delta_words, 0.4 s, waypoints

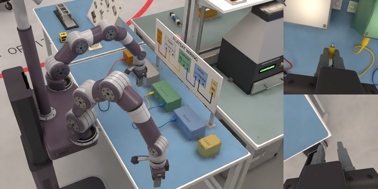R 75 1167 769, 1 100 -1, 14 -1 -99, 32. L 2 1277 1524, 0 100 0, 46 0 -89, 13. Base. Camera 1349, 1 67 74, 100 -1 0

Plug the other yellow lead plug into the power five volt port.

R right 0 L left 31 down 16 away 65 close 13 B500500500
